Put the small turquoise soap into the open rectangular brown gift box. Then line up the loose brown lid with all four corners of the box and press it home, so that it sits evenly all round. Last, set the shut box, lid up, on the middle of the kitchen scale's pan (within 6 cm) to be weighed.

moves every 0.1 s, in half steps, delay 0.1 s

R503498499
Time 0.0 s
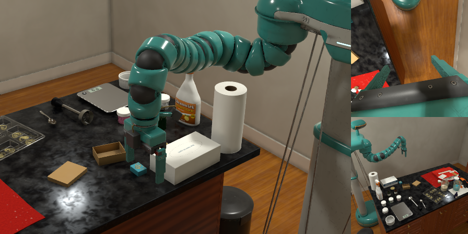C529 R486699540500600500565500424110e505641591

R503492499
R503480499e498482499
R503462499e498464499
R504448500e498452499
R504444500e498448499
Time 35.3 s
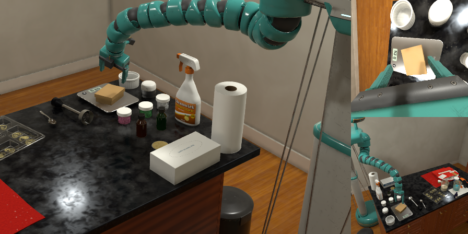C529 R444735758488591540587529459093e500654714

hold
hold
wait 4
R502496497
hold
hold
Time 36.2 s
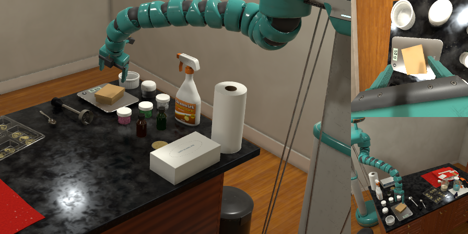C529 R444735758488591540587529459093e500654714

hold
hold
hold
hold
hold
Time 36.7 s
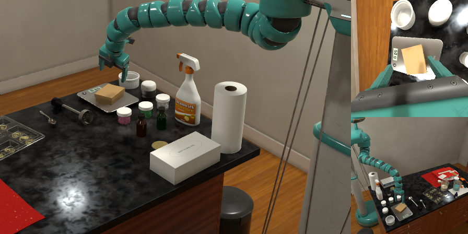C529 R444735758488591540587529459093e500654714

hold
hold
hold
hold
hold
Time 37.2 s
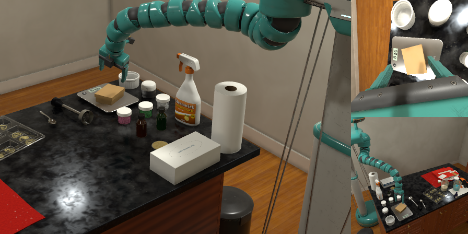C529 R444735758488591540587529459093e500654714

done
